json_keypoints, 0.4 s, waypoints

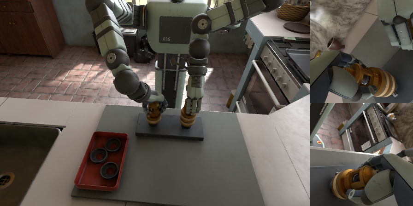R 503 -69 108, 0 0 -100, -62 79 0, 36, tips 11 16 104, 18 65 105, 3 64 105, -11 60 102. L 500 61 135, 0 0 -100, -100 2 0, 35, tips 13 -17 104, 18 -65 105, 3 -65 106, -10 -60 102. Base. Camera 994 -29 610, -73 -5 -69, -8 100 1
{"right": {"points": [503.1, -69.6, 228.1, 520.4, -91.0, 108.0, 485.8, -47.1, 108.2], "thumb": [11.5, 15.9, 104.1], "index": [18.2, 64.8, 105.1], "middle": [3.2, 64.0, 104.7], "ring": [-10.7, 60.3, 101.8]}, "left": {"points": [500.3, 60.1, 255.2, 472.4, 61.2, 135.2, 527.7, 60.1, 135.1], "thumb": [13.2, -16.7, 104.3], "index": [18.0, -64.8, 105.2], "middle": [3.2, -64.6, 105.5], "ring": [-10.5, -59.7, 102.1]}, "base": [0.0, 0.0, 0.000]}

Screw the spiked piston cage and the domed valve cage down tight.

{"right": {"points": [500.7, -68.1, 229.4, 496.4, -88.3, 109.5, 504.7, -48.6, 109.4], "thumb": [14.2, 32.0, 101.2], "index": [17.7, 56.7, 104.0], "middle": [3.1, 60.0, 104.0], "ring": [-10.7, 60.3, 101.6]}, "left": {"points": [499.4, 64.4, 255.8, 486.3, 79.7, 135.9, 511.3, 48.9, 135.8], "thumb": [13.8, -33.4, 100.3], "index": [17.4, -55.2, 103.2], "middle": [4.0, -57.7, 103.6], "ring": [-10.5, -58.9, 102.1]}, "base": [0.0, 0.1, 0.000]}
